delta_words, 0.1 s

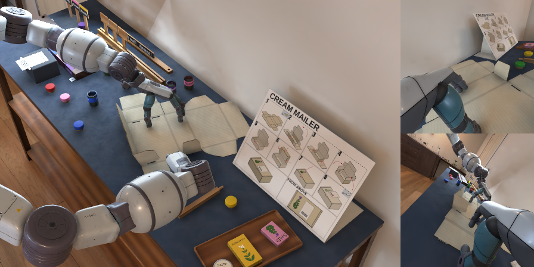R -84 1282 1050, -7 98 21, -32 -22 92, 32, tips 24 22 136, 24 94 138, 8 54 93. L -141 1299 1359, 12 93 -35, -98 6 -19, 98, tips 24 1 153, 30 -118 155, 7 -118 154. Base. Camera 1324, 0 71 70, 100 0 0

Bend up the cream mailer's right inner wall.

R right 1 down 4 tipaway 0 open 1t500500500i500501500m500500499 L left 2 down 15 near 1 tipaway 0 open 1t497501500i500500500m499501501 B500500500
